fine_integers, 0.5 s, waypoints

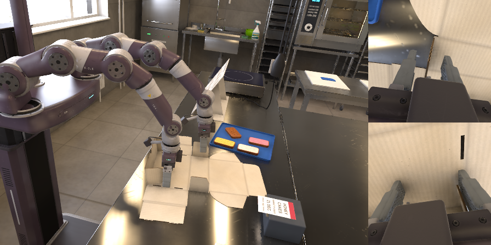R 521 -28 15, 0 0 -100, 18 -98 0, 93. L 620 169 57, 8 2 -100, 16 -99 -1, 44. Base. Camera 725 -863 691, -17 87 -46, 97 24 9
52053,-2842,1485,31259,2855,-41,9335,62025,16894,5663,-31161,-2562,-1239,4415,0,0,0

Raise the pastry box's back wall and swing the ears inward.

52100,-2909,530,31070,2785,-46,9400,63616,17106,5560,-31100,-2550,-1499,4415,-1,3,0
